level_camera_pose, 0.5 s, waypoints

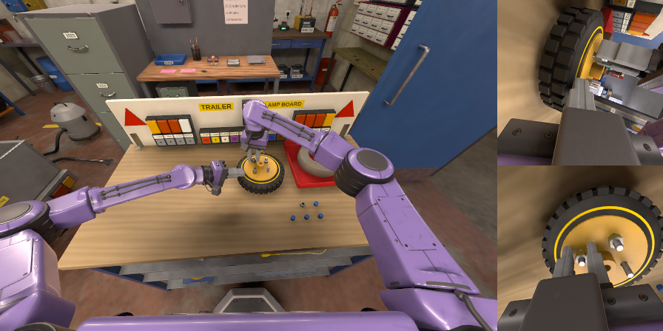R 22 489 481, 0 100 0, 98 0 -22, 22. L -31 500 414, 85 36 39, 33 -93 15, 0. Base. Head -1 48. Camera 567, 0 74 67, 100 0 0
R505622370500600500598500478022 L492625354585536539533407515000 B500500500 E500500

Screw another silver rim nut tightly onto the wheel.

R504622370500600500548500588022 L492626354584538538534407516000
